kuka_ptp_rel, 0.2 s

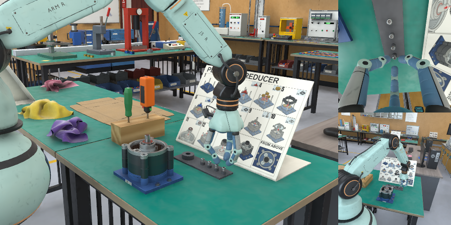R joints 26 54 81 3 42 10, 525 -260 52, 0 0 -100, 79 -61 0, 21, tips 0 -19 147, 16 9 146, -16 9 146. Torso joints 319. Base. Camera -205 -858 452, 63 73 -27, 75 -66 0

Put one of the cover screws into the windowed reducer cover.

PTP_REL {A1 -0.02, A2 0.80, A3 -0.04, A4 0.04, A5 -0.76, A6 -0.03}
GRIP(22.5)
